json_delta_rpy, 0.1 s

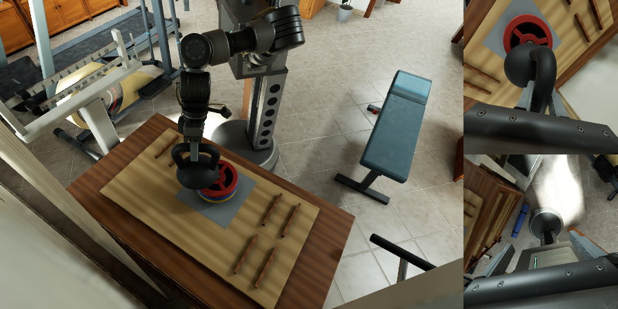R 317 11 389, 0 0 -100, 0 -100 0, 110. L 405 671 241, 12 25 -96, 27 92 28, 28. Base. Camera 444 1147 854, -19 -58 -79, -96 26 4

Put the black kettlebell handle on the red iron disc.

{"left": {"position": {"x": -15.2, "y": 3.2, "z": -0.2}, "rotation": {"roll": 0.0, "pitch": 0.0, "yaw": 2.3}, "grip": 0.00}}
